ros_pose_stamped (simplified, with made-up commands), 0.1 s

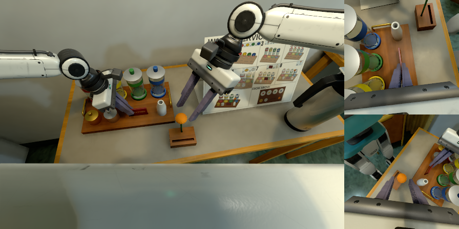R 375 -46 169, -27 39 -88, 82 57 0, 52. L 441 172 55, 4 -31 -95, -99 -14 0, 5. Base. Head 0 60. Camera 136 0 556, 50 0 -87, 0 -100 0
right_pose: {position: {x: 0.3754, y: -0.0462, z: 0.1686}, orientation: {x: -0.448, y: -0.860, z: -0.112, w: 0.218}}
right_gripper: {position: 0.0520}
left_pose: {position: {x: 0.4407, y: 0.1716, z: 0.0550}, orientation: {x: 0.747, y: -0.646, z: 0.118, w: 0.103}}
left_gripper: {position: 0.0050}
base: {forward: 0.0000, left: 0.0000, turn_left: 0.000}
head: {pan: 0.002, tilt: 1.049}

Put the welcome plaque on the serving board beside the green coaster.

right_pose: {position: {x: 0.3696, y: -0.0350, z: 0.1459}, orientation: {x: -0.448, y: -0.860, z: -0.112, w: 0.217}}
left_pose: {position: {x: 0.4409, y: 0.1717, z: 0.0536}, orientation: {x: 0.747, y: -0.646, z: 0.118, w: 0.103}}
left_gripper: {position: 0.0000}
